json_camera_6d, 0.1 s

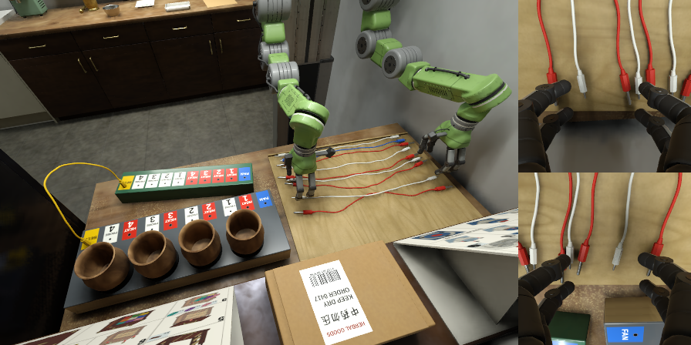R 126 32 785, 3 63 77, 19 76 -63, 76, tips 18 -46 147, 18 46 147, -18 51 147, -18 -46 147. L 586 -43 827, 3 63 77, -19 -76 63, 77, tips 18 46 147, 18 -46 147, -18 -47 147, -18 46 147. Base. Camera 1544, -4 -66 -75
{"right": {"position": [0.126, 0.032, 0.785], "rotation": [0.982, -0.161, 0.098, 0.186, 0.757, -0.626], "gripper": 0.076, "thumb": [0.018, -0.046, 0.147], "index": [0.018, 0.046, 0.147], "middle": [-0.018, 0.051, 0.147], "ring": [-0.018, -0.046, 0.147]}, "left": {"position": [0.586, -0.043, 0.827], "rotation": [-0.981, 0.164, -0.099, -0.190, -0.756, 0.627], "gripper": 0.077, "thumb": [0.018, 0.046, 0.147], "index": [0.018, -0.046, 0.147], "middle": [-0.018, -0.047, 0.147], "ring": [-0.018, 0.046, 0.147]}, "base": [0.000, 0.000, 0.000]}

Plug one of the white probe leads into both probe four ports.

{"right": {"position": [0.122, 0.043, 0.758], "rotation": [0.981, -0.163, 0.103, 0.189, 0.699, -0.690], "gripper": 0.077, "thumb": [0.018, -0.047, 0.147], "index": [0.018, 0.046, 0.147], "middle": [-0.018, 0.046, 0.147], "ring": [-0.018, -0.047, 0.147]}, "left": {"position": [0.593, -0.035, 0.801], "rotation": [-0.981, 0.164, -0.099, -0.187, -0.699, 0.690], "gripper": 0.076, "thumb": [0.018, 0.046, 0.147], "index": [0.018, -0.046, 0.147], "middle": [-0.018, -0.047, 0.147], "ring": [-0.018, 0.047, 0.147]}, "base": [0.000, 0.000, 0.000]}
